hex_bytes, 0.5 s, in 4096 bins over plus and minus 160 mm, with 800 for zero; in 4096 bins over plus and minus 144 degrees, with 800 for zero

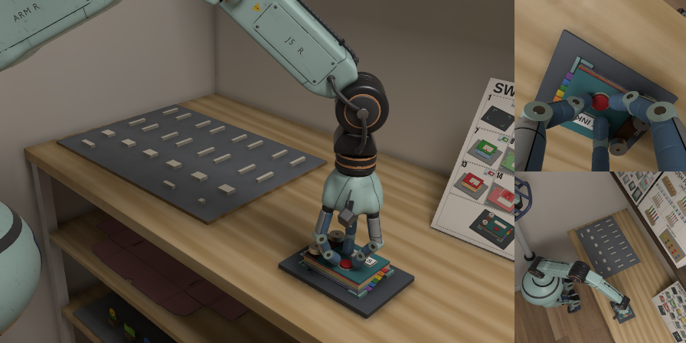R 154 522 765, 1 100 -2, -71 2 70, 22, tips 0 -19 147, 17 10 146, -17 10 146. Base. Camera 580, 1 44 90, 100 -2 0

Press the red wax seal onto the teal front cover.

8008008007F7802800F508008748017AF7C980284E7DA802800800800
